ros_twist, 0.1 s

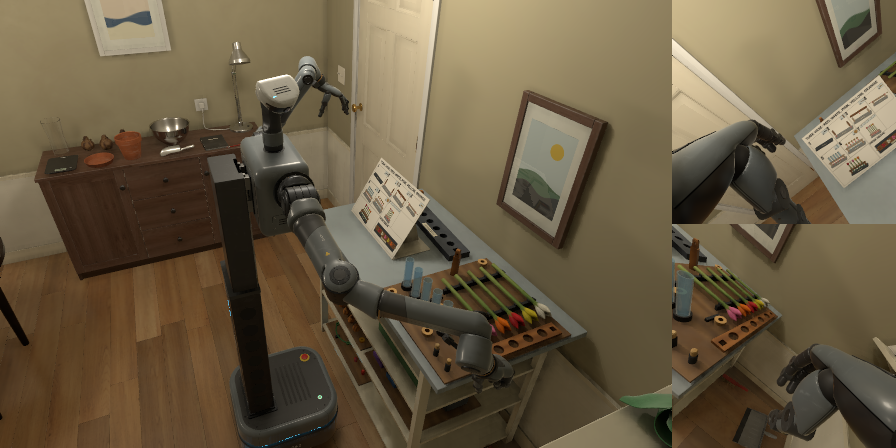R 404 -753 192, 0 1 -100, 99 10 0, 33, tips 17 22 123, 26 71 125, 6 71 125, -13 41 67. L 416 444 510, 0 0 -100, -100 0 0, 96, tips 17 13 122, 29 -106 123, 6 -107 125, -18 -107 121. Base. Camera -220 -1291 1186, 29 77 -56, 94 -35 0

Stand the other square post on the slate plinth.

right_twist: {linear: {x: 0.000, y: 0.000, z: 0.000}, angular: {x: 0.00, y: 0.00, z: 0.00}}
right_gripper: {position: 0.033}
right_thumb: {thumb_x: 0.000, thumb_y: 0.000, thumb_z: 0.000}
right_index: {index_x: 0.000, index_y: 0.000, index_z: 0.000}
right_middle: {middle_x: 0.000, middle_y: 0.000, middle_z: 0.000}
right_ring: {ring_x: 0.000, ring_y: 0.000, ring_z: 0.000}
left_twist: {linear: {x: 0.000, y: 0.000, z: 0.000}, angular: {x: 0.00, y: 0.00, z: 0.00}}
left_gripper: {position: 0.096}
left_thumb: {thumb_x: 0.000, thumb_y: 0.000, thumb_z: 0.000}
left_index: {index_x: 0.000, index_y: 0.000, index_z: 0.000}
left_middle: {middle_x: 0.000, middle_y: 0.000, middle_z: 0.000}
left_ring: {ring_x: 0.000, ring_y: 0.000, ring_z: 0.000}
cmd_vel: {linear: {x: 0.058, y: 0.001}, angular: {z: 0.55}}
